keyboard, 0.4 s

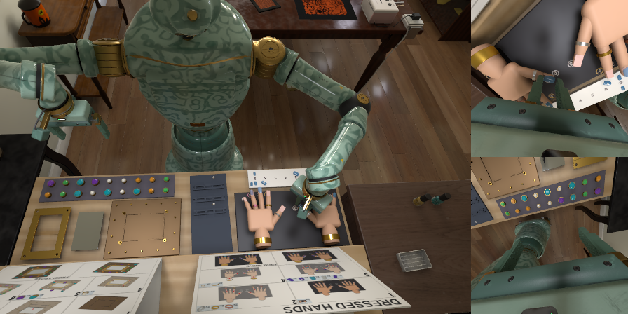R -389 650 407, 1 100 2, -100 1 -6, 110. L 262 826 270, 3 100 -4, -72 5 69, 25. Base. Camera 1682, 5 88 47, 100 -5 0

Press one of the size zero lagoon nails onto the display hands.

L> d1 s1 i1 j1
